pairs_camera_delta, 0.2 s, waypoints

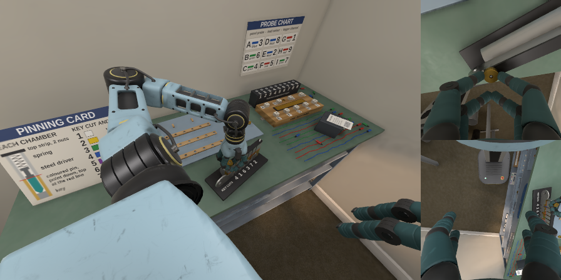R 220 144 155, 0 68 73, -51 -63 59, 112, tips 19 -66 131, 19 66 131, -19 66 131, -19 -66 131. L 78 95 564, 2 74 67, 97 -17 15, 18, tips 18 17 130, 19 -17 131, -19 -5 127, -19 8 127. Base. Head 59 47. Camera 618, 0 -68 -73

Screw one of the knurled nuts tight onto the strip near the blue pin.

R: position x=+0 y=+0 z=+0 | L: position x=-12 y=+0 z=+0 rotation rx=+0.0 ry=+27.2 rz=+29.3 grip=-15 thumb thumb_x=+0 thumb_y=-11 thumb_z=-4 index index_x=+0 index_y=+19 index_z=-8 middle middle_x=+0 middle_y=+5 middle_z=-3 ring ring_x=+0 ring_y=-6 ring_z=-3 | base forward=+0 left=+0 turn_left=+0.0
